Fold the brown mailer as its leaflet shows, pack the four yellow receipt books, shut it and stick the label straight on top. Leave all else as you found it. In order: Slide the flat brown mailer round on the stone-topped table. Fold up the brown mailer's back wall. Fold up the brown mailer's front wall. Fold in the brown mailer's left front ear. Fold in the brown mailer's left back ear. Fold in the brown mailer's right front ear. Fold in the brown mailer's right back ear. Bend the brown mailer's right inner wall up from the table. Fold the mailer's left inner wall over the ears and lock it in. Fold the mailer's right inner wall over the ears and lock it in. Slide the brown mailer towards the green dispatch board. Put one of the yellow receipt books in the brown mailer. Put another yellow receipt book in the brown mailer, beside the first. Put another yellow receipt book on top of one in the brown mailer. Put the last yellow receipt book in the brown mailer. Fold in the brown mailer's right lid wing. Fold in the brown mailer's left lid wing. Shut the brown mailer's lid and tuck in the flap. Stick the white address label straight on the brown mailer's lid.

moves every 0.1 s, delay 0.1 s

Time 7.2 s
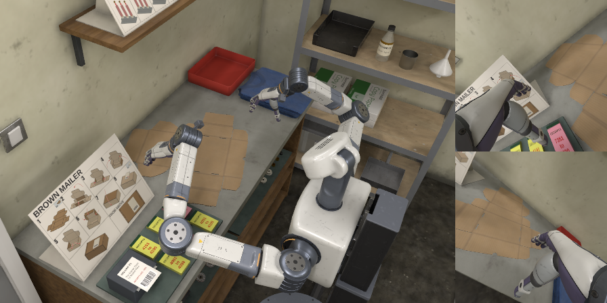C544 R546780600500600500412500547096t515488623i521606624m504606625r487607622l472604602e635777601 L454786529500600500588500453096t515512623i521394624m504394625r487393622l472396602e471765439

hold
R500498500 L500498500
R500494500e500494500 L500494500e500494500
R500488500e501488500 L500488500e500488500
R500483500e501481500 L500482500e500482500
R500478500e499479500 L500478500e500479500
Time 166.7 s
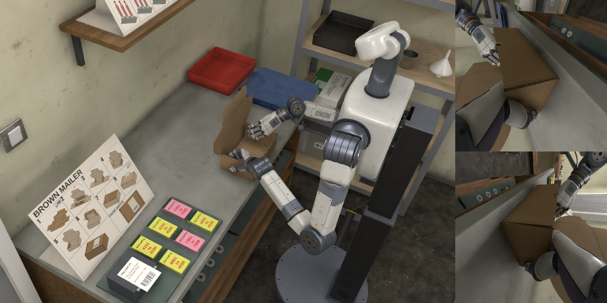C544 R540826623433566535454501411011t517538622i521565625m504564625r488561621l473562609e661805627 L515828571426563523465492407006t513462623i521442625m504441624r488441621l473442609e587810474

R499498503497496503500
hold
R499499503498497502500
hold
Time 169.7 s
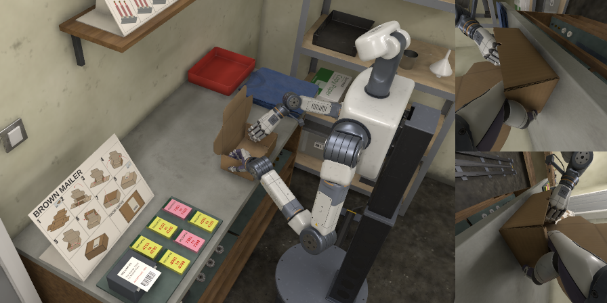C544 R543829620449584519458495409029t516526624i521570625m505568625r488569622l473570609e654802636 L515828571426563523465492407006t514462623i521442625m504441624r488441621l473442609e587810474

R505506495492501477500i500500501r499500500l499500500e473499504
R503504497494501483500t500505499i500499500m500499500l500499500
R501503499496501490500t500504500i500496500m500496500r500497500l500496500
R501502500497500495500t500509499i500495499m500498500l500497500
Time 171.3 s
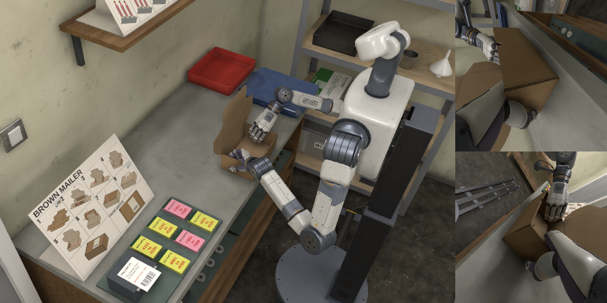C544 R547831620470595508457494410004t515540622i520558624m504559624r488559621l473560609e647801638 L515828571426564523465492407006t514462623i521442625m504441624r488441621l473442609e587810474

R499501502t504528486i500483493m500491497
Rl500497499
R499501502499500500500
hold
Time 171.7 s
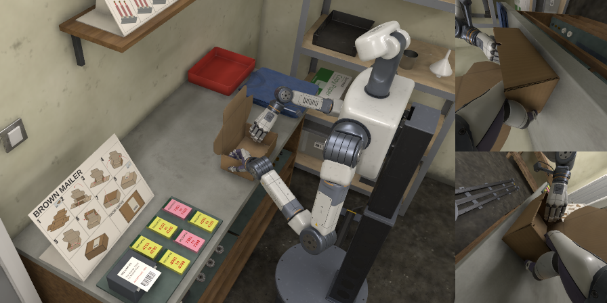C544 R547831620469595507458493410003t516540622i520558624m504559624r488559621l472559609e648801638 L515828571426564523465492407006t514462623i521442625m504441624r488441621l473442609e587810474

hold
R499500501
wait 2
R499500501504502505500t502521491i500487495m500493497r500497499l501498499
R499500500508502509500t501516494i500489497m500494498
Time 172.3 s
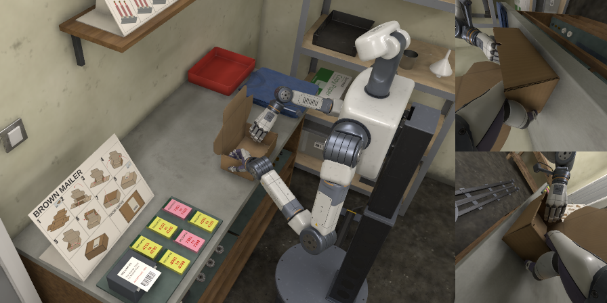C544 R546831620468594508458493410004t516540622i520558624m504559624r488559621l472559609e648801638 L515828571426564523465492407006t514462623i521442625m504441624r488441621l473442609e587810474

R499499500510503512500t500513495i500491497m500495498
R499499500511503512500t500511496i500493497m501496498r500498499l501499500
R498500500511503512500t500510497i500494498r500498500l501500500
R498500501511503512500t500508497i500495498m500497498
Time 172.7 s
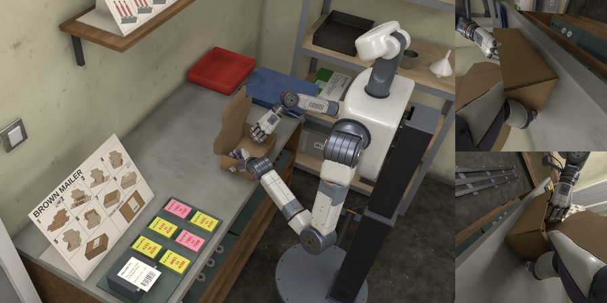C544 R546831620457588520456499410005t516539623i521558624m504559625r488559621l473559609e653802636 L515828571426564522465492407006t514462623i521442625m504441624r488441621l473442609e587810474

R497501501510503513500i500495499m500497499
R497501502509503512500m500496499l499501500
R497502502509502511500t498507498e515505486
R497503502508502510500
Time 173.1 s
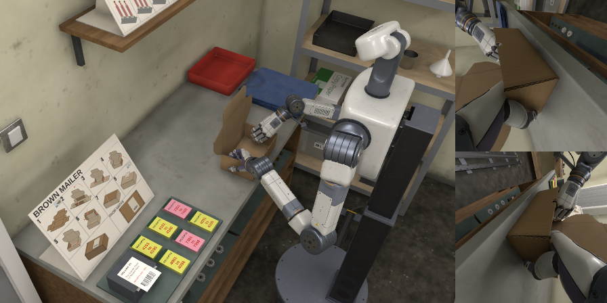C544 R545830620446578532452503412006t517538623i522559625m504559625r488559622l473560609e659803632 L515828571426563522465492407006t514462623i521442625m504441624r488441621l473442609e587810475

R497506502506501508500t497507498
R498508502504501505500
R499511502503500504500
R499513502
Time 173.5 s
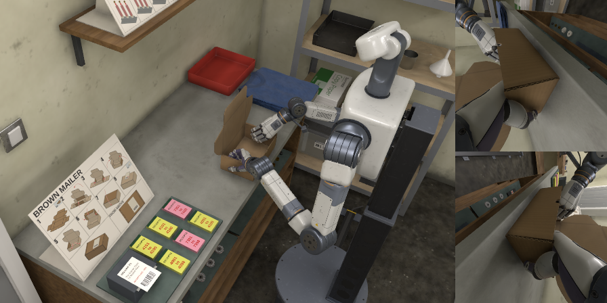C544 R545829621442573538450505414006t516537624i522558625m504558625r488559622l473560609e661805628 L515828571426563522465492406006t514462623i521442625m504441624r488441621l473442609e587810475

R499515502t500509497m500497499
R499517503502500503500
R499517503
R499517503502499504500
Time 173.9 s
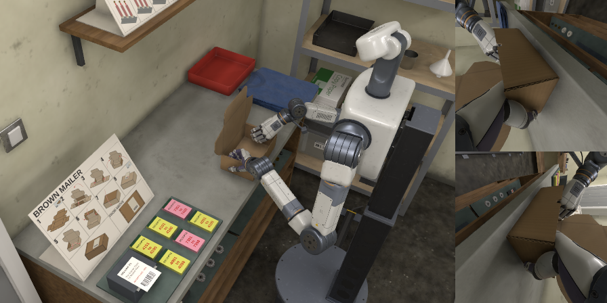C544 R545830620443572539449506414006t515537624i521557625m504558625r488558621l473560609e661805627 L515828570426563522465492406006t514462623i521442625m504441624r488441621l473442609e587810475

hold
hold
hold
R500512503502499502500t502512496i499495498m500497499 L500506500501500504500
R500507502501499501500 L500502500502499504500
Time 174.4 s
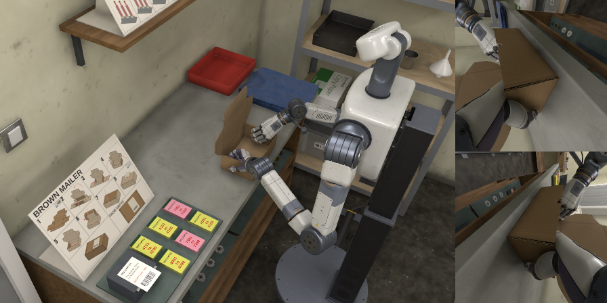C544 R545830620444573539449506414006t515537624i521557625m504558625r488558621l473560609e661805627 L515828570426563522466492406006t514462623i521442625m504441624r488441621l473442609e587810475

R499503502500500501500 L500499501
R499500503i500494498 L499498504502500504500
R497498506500501502500 L495497509502501504500
R495498510 L492497514501502503500t501492498i499504499
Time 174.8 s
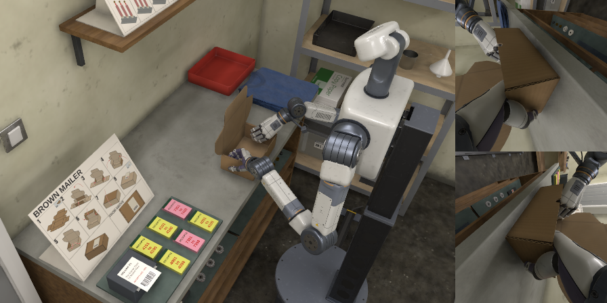C544 R544829621444573539448506415006t515537624i521557625m504558625r488558621l473560609e661805628 L515827572425562523466493406006t515463623i521442625m504441624r488441621l473442609e587811475

R491499515500502501500 L489498517t500494498i499503499m500501500
R490499518 L488499518500502501500t501492498
R493500513500502500500 L492499513t501491497i500504499m500502500
R498500506 Lt501494498i500503499m500501500
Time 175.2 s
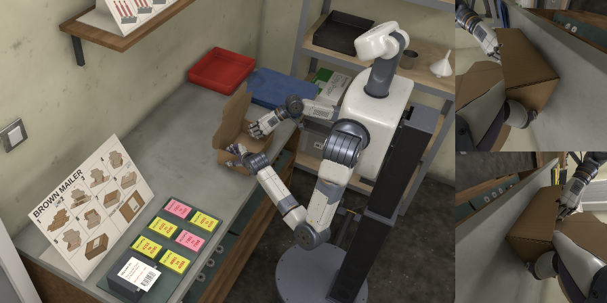C544 R542829627444573540447505416006t515537624i521557625m504558625r488558621l473560609e659804630 L511826578425561525463493407007t514463623i521442625m504441625r488441621l473442609e583811479

Lt500494498
hold
L500501499
hold
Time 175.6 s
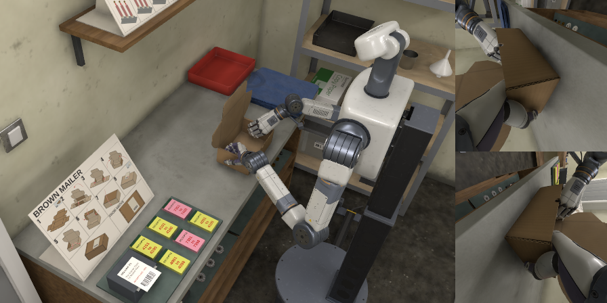C544 R541829628445573540446506416006t515537624i521557625m504558625r488558621l473560609e659804631 L511826578425561525463493407007t514463623i521442625m504441625r488441621l473442609e582811480

hold
L499501499
R501501499 L499501498
Re501501496
hold
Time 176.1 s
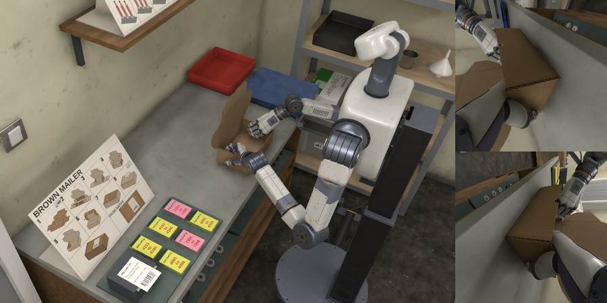C544 R541829627445573540446506416006t515538624i521558625m504558625r488558621l473560609e659804631 L511826578425561525463493407007t514463623i521441625m504441625r488441621l473442609e582811480

Lt500492498i500505499m500502499
Rt500511496 L500501500t500491497m500503499l500501500
Lt500490497i500506498 B500503500
B500514500
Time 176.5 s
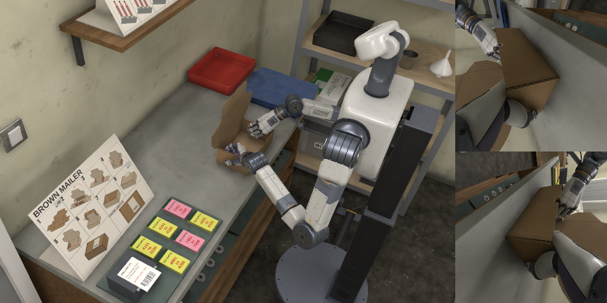C544 R541829627445573540446506416005t514538623i521558625m504558625r488558621l473560609e659804629 L511827578425561525463493407006t514462623i521441625m504441625r488441621l473442609e582811479

R500500500 B500528500
Li499506498 B500542499
R498500496501500500500 B500553499
B499559500
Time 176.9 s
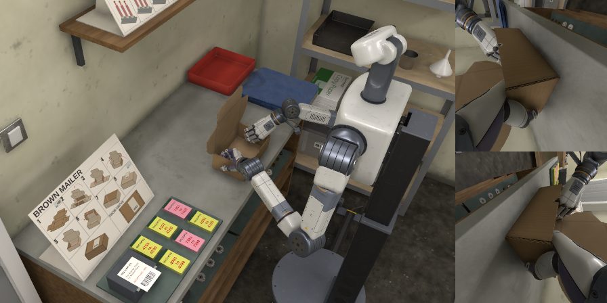C544 R534829613445573540446506416005t514538623i521558625m504558625r488559621l473560609e651804615 L503827564425561525463493407006t514462623i521441625m504441625r488441621l473442609e574811465

B499560500
B500556499
B500549499
B500539499
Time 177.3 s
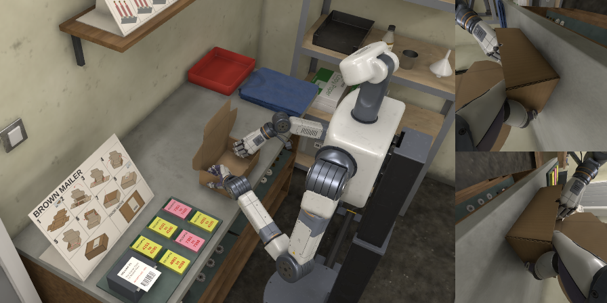C544 R524829594445573541446506416005t514538623i521558625m504558625r488559621l473560609e642804598 L493827544425561526463493407006t514462623i521441625m504441625r488441621l473442609e565811448

B500526500
B500511500
hold
hold
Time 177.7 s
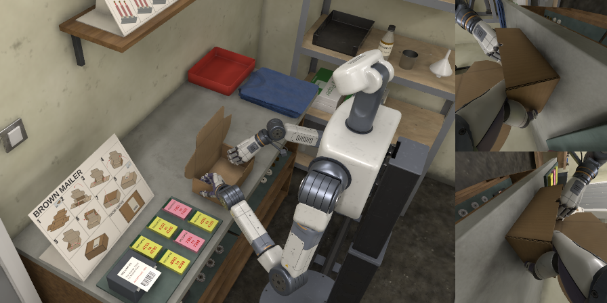C544 R519829585445573541446506416005t514538623i521558625m504558625r488559621l473560609e637804588 L488827536425561526463493407006t514462623i521441625m504441625r488441621l473442609e559811438

hold
hold
hold
hold
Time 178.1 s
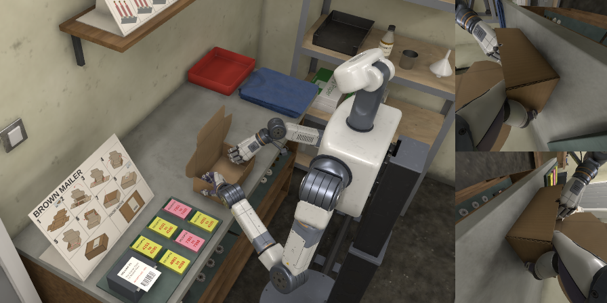C544 R519829586445573541446506416005t514538623i521558625m504558625r488559621l473560609e637804588 L488827537425561526463493407006t514462623i521441625m504441625r488441621l473442609e559811438

Lt499491496m500504498
hold
hold
hold
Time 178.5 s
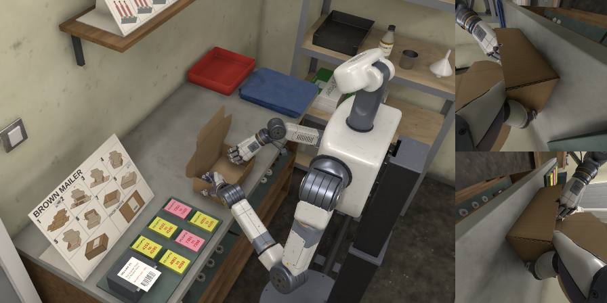C544 R519829586445573541446506416005t514538623i521558625m504558625r488559621l473560609e637804588 L488827537425561526463493407006t514462623i521441625m504441625r488441621l473442609e559811438

R500502500 L500503501499500498500
R500504500500500501500t502516494i499490497m500494498r500498499 L500505501498501497500t500486495i500509497m501505498r500502499
Rt502517493i499490496m501494497 Lt501485494
Rt502513495i499492497m500496498 L500503500t500488496i499507498m500503499r500501500
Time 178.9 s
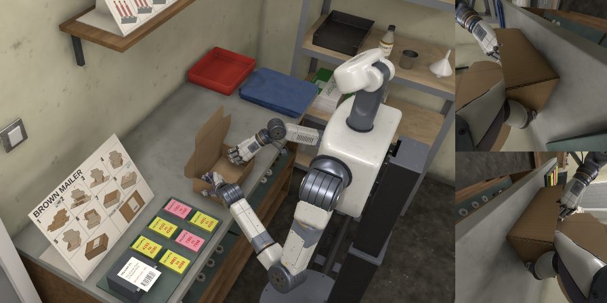C544 R519830586445572541446506416005t515538623i521557625m504558625r488559621l473560609e637804588 L488827537427563525462493408005t513462623i521442625m504441624r488441621l473443609e558811439

R500501500t500505498i500498499m500499499r500499500 L500502500t500496499i499502500m500501500
R500500500t500499500i500502500m500501500r500501500l500501500 L500501500t500501500i500499500m499499500r500499500l500499500
R500498500t500497500i501504500m500503500r500504500l500503500 L500499500t500503500i500497500m500497500r500496500l500496500
R500495500501499503500t500499500i500501500m500501500r500501500l500501500 L500496500501501500500t500499500i500500499m500500499r500499500l500499500
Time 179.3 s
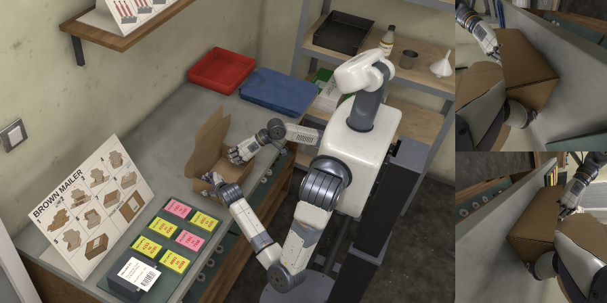C544 R519829586445573541446506416009t515536624i521559625m504560625r487560621l473562609e637804588 L488827537427564525462492408009t513464623i521440625m504440625r487440621l473441609e557811439

R499485502501495508500t500498500i500502500m500503500r500503500l500503500 L500486500504506498500t500501500i500499500m500498500r500498500l500498500
R500472504500492512500t500493500i500506500m500507500r500506500l500507500 L501474499506510495500t500506500i500494500m500494500r500494500l500493500
R512461500496495508500t500488500i500511500m500511500r500510500l500510500 L510460495502508490500t501515500i500489500m500490500r500490500l498486500
R524457495492500499500t500493500i500506500m500505500r500506500l500506500e515491510 L520454490496504485500t501509501i500495501m500495501r500495500l500492500e476495503
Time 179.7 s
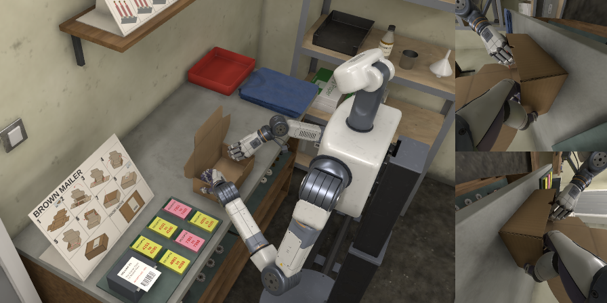C544 R520820587435567536451500413023t514529624i521566625m504567625r487567621l473569609e641801593 L490819537434567534453499412022t513470623i521434625m504434624r487433621l472433610e549808434

R530458494486506491500t500492501i500507501m500506501r500507500l500507500 L524458487491501479500t501511501i500491500m500491501r500491500l500489500e474495514
R526464500482510486500t501495501m500504500 L520470485488500474500i500494500m500494501r500494500l501493500e468494519
R517473510479513484500 L508484482486500472500t501510500i500490500m500490500r500490500l500490500e464490519
R508482519477514485500 L497494479485500471500t501504500i500496500m500497500r500497500l500497500
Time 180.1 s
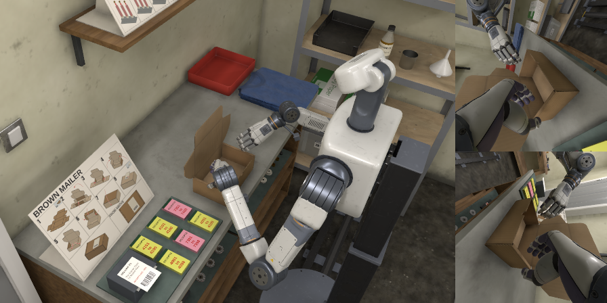C544 R531806585449582526441489420037t515521624i521573626m504573625r487573621l473575609e642799596 L498807530458588523452501412042t515482624i521425625m504424626r487424621l472422610e538806440

R503487524475515486500t500499500i500501500 L489500474484499470500t500510500i500490500m500490500r500490500l500490500
R503489525474515486500t500499500r500501500l499501500 L486502468485499471500t500504500i500496500m500496500r500496500l500496500e465482499
R503491525475515487500 L484506461489500477500t500512500i500489500m500488500r500488500l500491498e470478477
R502493525475515488500 L483513455492500484500t500504500i500496500m500496500r500496500l500498499e480478461
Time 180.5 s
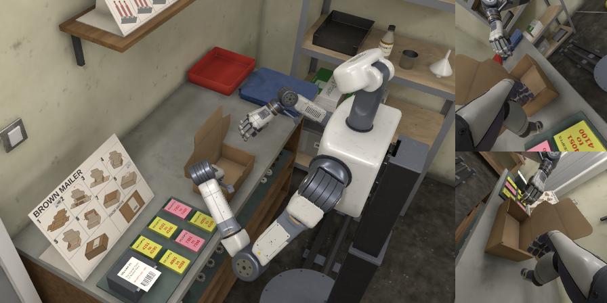C544 R533802593466594506426477437038t515520625i521573626m504573625r487574621l473576609e638798599 L495807520489599506452500412056t515489624i521417626m504417626r487417622l472415610e528801443

R501494524475516488500 L485527455495500491500t500509500i500491500m500491500r500491500l500492498e497486459
R500495523475515488500t500499500i500501500m500501500 L489537462r500495500
R499497523475516488500 L494530477
R498498523475516489500t500499500r500501500l500501500 L497513491
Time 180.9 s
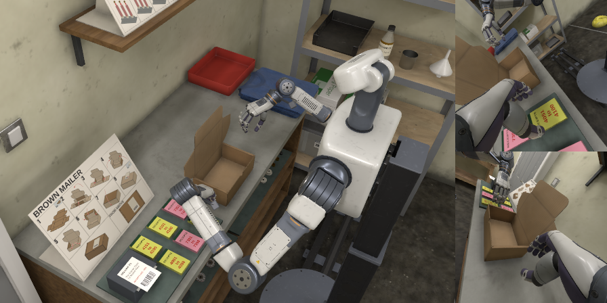C544 R534800601479595479411472463039t515520625i521574626m504574625r487574621l472576609e634797601 L490818503501600500452500412076t515498625i521408626m504408626r487407622l472406607e525795429

R496499520475516490500 L499502500
R493500518475516490500t500499500i500501500m500501500r500501500l500501500
R488502515475517491500r500501500l500501500
R483502513475517492500t500498500i500502500m500502500r500502500l500502500
